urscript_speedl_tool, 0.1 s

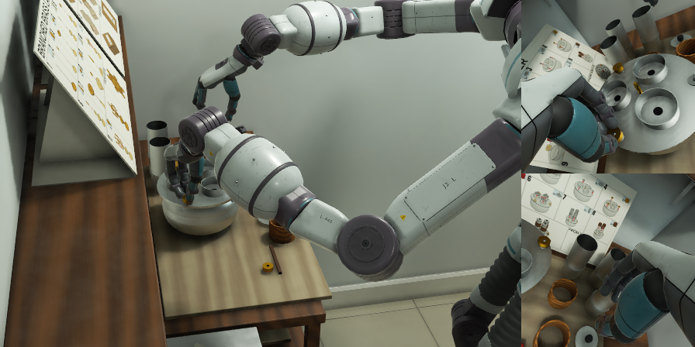R -109 970 1903, 1 100 0, -100 1 6, 32, tips 21 31 153, 34 84 155, 9 84 154. L -171 1012 1581, 1 100 0, 63 -1 -78, 9, tips 19 -43 153, 33 -73 155, 9 -72 154. Base. Camera 1174, 0 52 85, 100 -1 0

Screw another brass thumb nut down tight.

speedl(in_tool([0.000, 0.000, 0.000, 0.00, 0.00, 0.00]), a=5) # right
rq_move(186) # right
set_thumb([0.000, 0.000, 0.000]) # right
set_index([0.000, 0.000, 0.000]) # right
set_middle([0.000, 0.000, 0.000]) # right
speedl(in_tool([0.004, 0.006, -0.001, 0.01, -0.05, -1.69]), a=5) # left
rq_move(237) # left
set_thumb([0.000, 0.000, 0.000]) # left
set_index([0.000, 0.000, 0.000]) # left
set_middle([0.000, -0.012, 0.004]) # left
set_base([0.000, 0.000, 0.00])
